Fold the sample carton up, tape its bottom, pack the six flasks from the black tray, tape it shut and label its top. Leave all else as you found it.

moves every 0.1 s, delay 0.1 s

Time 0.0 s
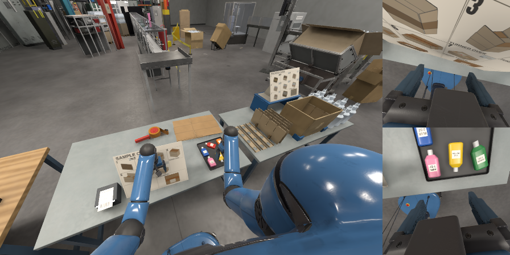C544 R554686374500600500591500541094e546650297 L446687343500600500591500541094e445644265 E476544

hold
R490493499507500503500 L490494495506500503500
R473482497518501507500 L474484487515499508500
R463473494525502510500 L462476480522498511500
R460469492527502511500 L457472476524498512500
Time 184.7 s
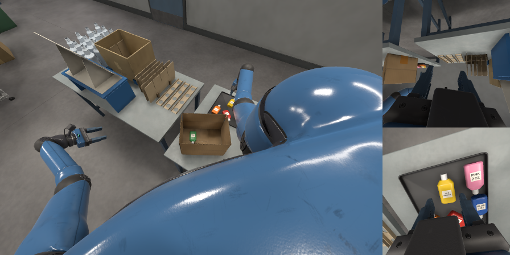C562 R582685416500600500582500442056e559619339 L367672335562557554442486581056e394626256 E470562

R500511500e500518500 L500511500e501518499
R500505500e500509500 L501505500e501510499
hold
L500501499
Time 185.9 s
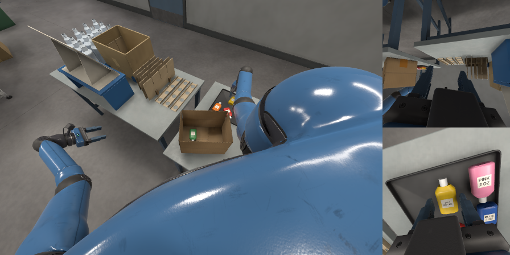C562 R582691415500600500581500442056e559617340 L367671335562557554442486581056e394625256 E470562

R500520500
R500513500
hold
hold
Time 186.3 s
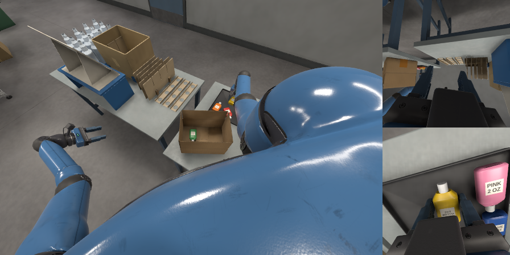C562 R581697415500600500581500442056e560614342 L367671335562557554442486581056e394625256 E470562

hold
hold
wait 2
R501500501
hold
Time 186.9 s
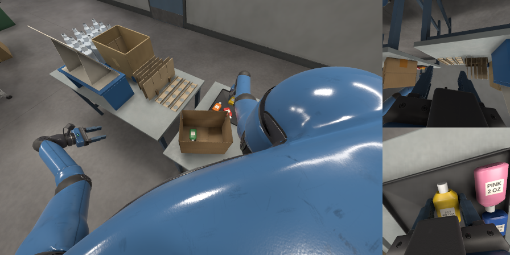C562 R582697416500600500581500442056e560614343 L367671335562557554442486581056e394625256 E470562

R500500500
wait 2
R500499500500500500460
R500499500500500500460
R500500500500500500460
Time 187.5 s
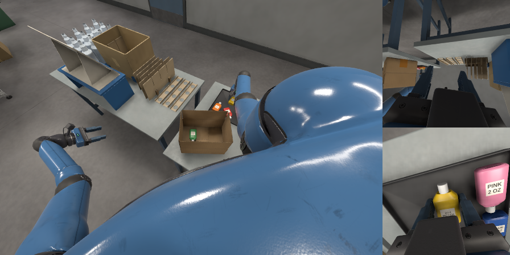C562 R582697416500600500581500442056e560614343 L367671335562557554442486581056e394625256 E470562

hold
R500500500500500500460
R500499500500500500490
R500496500500500500490
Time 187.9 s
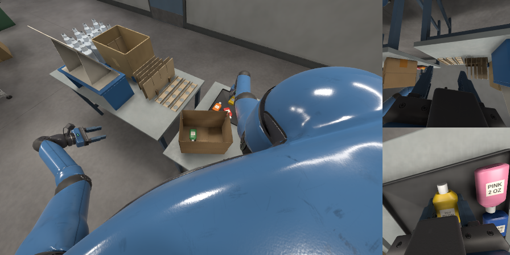C562 R582697416500600500581500442045e560613343 L367671335562557554442486581056e394625256 E470562

R500484499500500500490
R500473500
R500469499
R500472499
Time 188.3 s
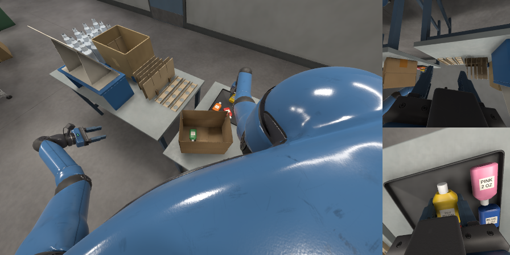C562 R582687416500600500581500442045e559618340 L367671335562557554442486581056e394625256 E470562

R500485499
hold
hold
R501499500 L500499500
